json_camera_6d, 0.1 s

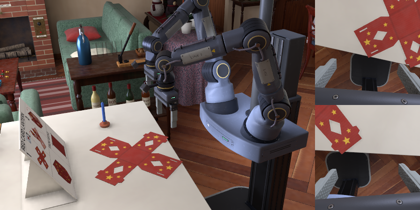R -15 -65 1664, 3 89 45, -43 -39 81, 110. L 34 47 1357, 3 89 45, -43 -40 81, 110. Base. Camera 893, -3 -89 -45
{"right": {"position": [-0.015, -0.065, 1.664], "rotation": [-0.903, 0.218, -0.370, -0.428, -0.395, 0.813], "gripper": 0.110}, "left": {"position": [0.034, 0.047, 1.357], "rotation": [-0.904, 0.217, -0.369, -0.427, -0.396, 0.813], "gripper": 0.110}, "base": [0.000, 0.000, 0.000]}

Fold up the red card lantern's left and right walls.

{"right": {"position": [-0.017, -0.064, 1.664], "rotation": [-0.903, 0.221, -0.368, -0.428, -0.394, 0.813], "gripper": 0.110}, "left": {"position": [0.032, 0.048, 1.357], "rotation": [-0.904, 0.220, -0.367, -0.427, -0.395, 0.813], "gripper": 0.110}, "base": [0.049, -0.005, -0.038]}
